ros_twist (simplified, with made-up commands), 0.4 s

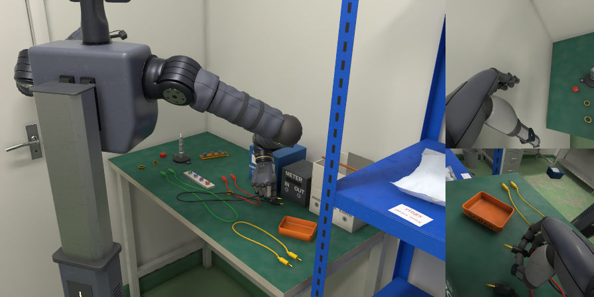R 341 -443 50, 0 -30 -95, -100 5 -1, 1, tips 18 35 106, 18 58 107, 6 43 65, -10 41 57, -21 40 52. L 560 252 404, 0 0 -100, -100 0 0, 96, tips 15 12 123, 21 -106 124, 4 -106 125, -13 -107 122, -28 -104 102. Base. Camera -917 -641 785, 88 27 -39, 29 -96 0

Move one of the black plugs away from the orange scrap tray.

right_twist: {linear: {x: -0.001, y: 0.000, z: 0.009}, angular: {x: 0.00, y: 0.00, z: 0.00}}
right_gripper: {position: 0.000}
right_thumb: {thumb_x: 0.000, thumb_y: 0.000, thumb_z: 0.000}
right_index: {index_x: 0.000, index_y: 0.000, index_z: 0.000}
right_middle: {middle_x: 0.000, middle_y: 0.003, middle_z: -0.002}
right_ring: {ring_x: -0.002, ring_y: 0.002, ring_z: -0.001}
right_little: {little_x: -0.001, little_y: 0.004, little_z: -0.004}
left_twist: {linear: {x: 0.000, y: 0.000, z: 0.000}, angular: {x: 0.00, y: 0.00, z: 0.00}}
left_gripper: {position: 0.096}
left_thumb: {thumb_x: 0.000, thumb_y: 0.000, thumb_z: 0.000}
left_index: {index_x: 0.000, index_y: 0.000, index_z: 0.000}
left_middle: {middle_x: 0.000, middle_y: 0.000, middle_z: 0.000}
left_ring: {ring_x: 0.000, ring_y: 0.000, ring_z: 0.000}
left_little: {little_x: 0.000, little_y: 0.000, little_z: 0.000}
cmd_vel: {linear: {x: 0.000, y: 0.000}, angular: {z: 0.000}}
